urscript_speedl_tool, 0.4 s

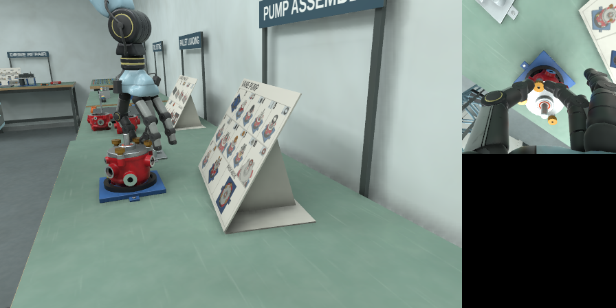R -260 208 909, -5 100 3, 87 6 -49, 16, tips 0 -21 175, 30 94 176, 0 18 178, -30 94 176. Base. Camera 338, -1 28 96, 100 2 0

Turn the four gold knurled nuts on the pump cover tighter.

speedl(in_tool([-0.001, 0.001, 0.001, -0.01, 0.04, 0.47]), a=5)
rq_move(253)
set_thumb([0.000, 0.000, 0.000])
set_index([0.000, 0.000, 0.000])
set_middle([0.000, 0.000, 0.000])
set_ring([0.000, 0.000, 0.000])
set_base([0.000, 0.000, 0.000])
